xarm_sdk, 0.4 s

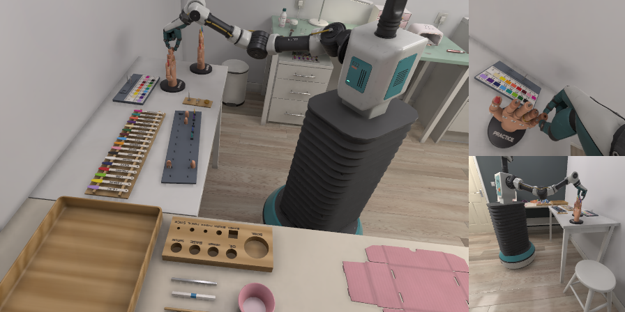R 494 -718 962, 2 -1 -100, 75 -66 3, 4, tips 15 34 124, 16 61 125, 7 45 63, -10 42 56, -22 42 51. Base. Camera 1004 558 1516, -44 -60 -66, -85 53 8
arm.set_servo_cartesian([494.5, -718.2, 961.9, 178.4, -0.3, 48.4])
arm.set_gripper_position(33)
arm.move_thumb(15.2, 34.2, 123.6)
arm.move_index(15.6, 60.8, 125.0)
arm.move_middle(6.9, 45.1, 62.7)
arm.move_ring(-9.6, 42.1, 56.2)
arm.move_little(-21.9, 41.9, 50.7)
base.move(0.0, 0.0, 0.0)

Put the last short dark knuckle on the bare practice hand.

arm.set_servo_cartesian([494.2, -718.0, 957.9, 178.4, -0.4, 48.4])
arm.set_gripper_position(0)
arm.move_thumb(16.1, 44.1, 120.5)
arm.move_index(17.5, 50.6, 121.5)
arm.move_ring(-9.7, 42.2, 56.2)
arm.move_little(-21.6, 41.9, 50.6)
